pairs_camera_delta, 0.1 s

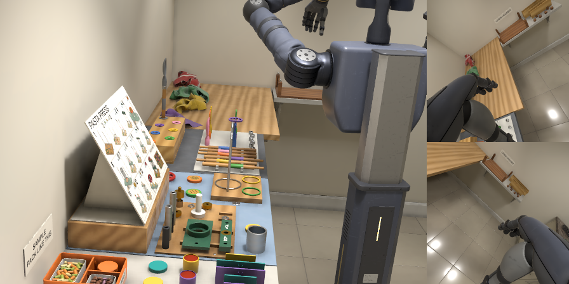R 835 -320 2105, -6 95 31, -9 -31 95, 96, tips 15 -12 123, 21 106 124, 4 106 125, -13 107 122, -28 104 102. L 414 -443 2180, -6 95 31, 9 31 -95, 96, tips 15 12 123, 21 -106 124, 4 -106 125, -13 -107 122, -28 -104 102. Base. Camera 1521, 6 -95 -31

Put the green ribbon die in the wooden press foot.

R: position x=+0 y=+0 z=-4 rotation rx=+0.3 ry=+0.0 rz=+0.0 | L: position x=+0 y=-1 z=-4 rotation rx=+0.3 ry=+0.0 rz=+0.0 | base forward=+4 left=+0 turn_left=-0.1
